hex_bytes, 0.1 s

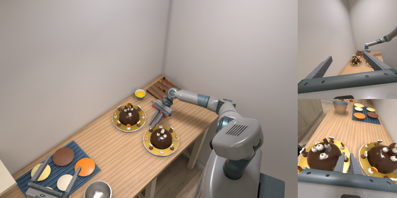R 84 1384 987, -51 69 -51, -70 0 71, 20. L -313 1005 502, 27 7 96, 96 8 -28, 128. Base. Camera 2342, 3 75 66, 100 -5 0

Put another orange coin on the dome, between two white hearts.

80085672C77A7F5893D16800800800800800800000800800800
